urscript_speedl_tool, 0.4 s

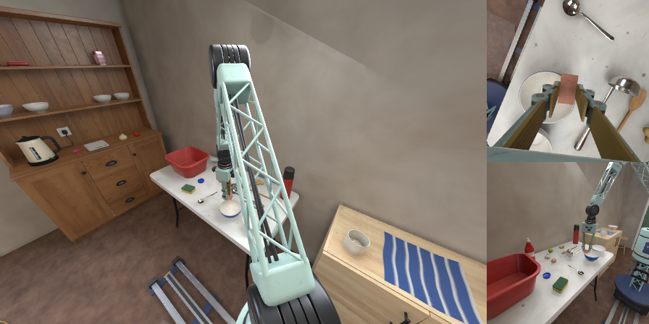R -111 769 822, -1 100 2, 31 -1 95, 37. Base. Camera 1633, 0 53 85, 100 0 0

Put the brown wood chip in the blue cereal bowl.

speedl(in_tool([-0.089, -0.102, 0.032, 0.00, 0.00, 0.00]), a=5)
rq_move(216)
set_base([0.000, 0.000, 0.000])
